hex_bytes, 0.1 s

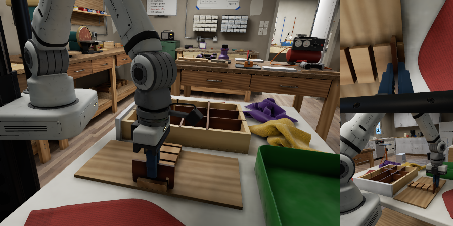R -28 295 416, 0 100 0, -24 0 -97, 5. Camera 345, 1 35 94, 100 -3 0

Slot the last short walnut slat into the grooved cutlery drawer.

7FF7FD7B6800800800FF4
